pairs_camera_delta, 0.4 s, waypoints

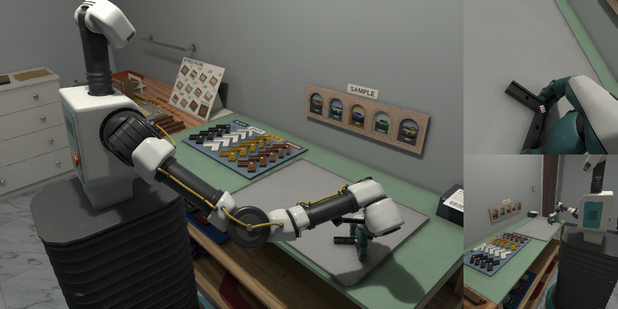R 363 262 1010, 6 86 50, 11 -50 86, 69, tips 15 6 125, 24 89 125, 7 90 125, -9 40 58, -21 40 53. Base. Camera 754, -6 -88 -47

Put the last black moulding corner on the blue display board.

position x=-2 y=-34 z=-19 rotation rx=+0.1 ry=+0.0 rz=+0.0 grip=-15 thumb thumb_x=+3 thumb_y=+36 thumb_z=-6 index index_x=-1 index_y=-20 index_z=-1 middle middle_x=+0 middle_y=-19 middle_z=-3 ring ring_x=-1 ring_y=+1 ring_z=-2 little little_x=+0 little_y=+1 little_z=-1 | base forward=+0 left=+0 turn_left=+0.0
